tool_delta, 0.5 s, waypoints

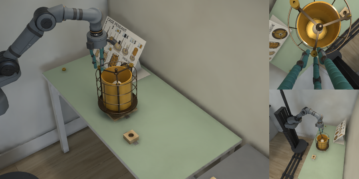R -192 1059 1507, 2 100 0, 50 0 -86, 33. Base. Camera 1333, 0 63 78, 100 1 0

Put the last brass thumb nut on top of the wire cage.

R499499495500500500501 B500500500
